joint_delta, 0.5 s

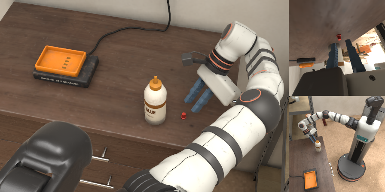R joints -32 99 53 -36 91 -131, 340 -456 51, 3 56 -83, -100 5 0, 24. Torso joints 701. Camera -160 -23 902, 53 -31 -79, -52 -85 -1

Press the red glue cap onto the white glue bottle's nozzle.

R502487528489475512500
